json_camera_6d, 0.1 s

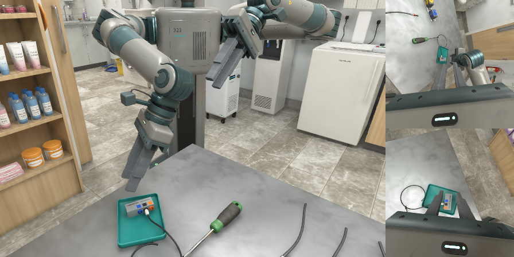R -153 124 613, -43 87 23, -39 -41 82, 42. L 55 -121 625, -52 84 -16, -54 -47 -70, 22. Camera 496, 0 -89 -45
{"right": {"position": [-0.153, 0.124, 0.613], "rotation": [-0.813, -0.262, -0.520, -0.392, -0.414, 0.822], "gripper": 0.042}, "left": {"position": [0.055, -0.121, 0.625], "rotation": [0.667, 0.278, -0.691, -0.535, -0.467, -0.704], "gripper": 0.022}}

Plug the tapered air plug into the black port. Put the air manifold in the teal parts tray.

{"right": {"position": [-0.151, 0.115, 0.609], "rotation": [-0.812, -0.264, -0.521, -0.391, -0.417, 0.821], "gripper": 0.042}, "left": {"position": [0.055, -0.120, 0.625], "rotation": [0.667, 0.277, -0.692, -0.536, -0.466, -0.704], "gripper": 0.022}}
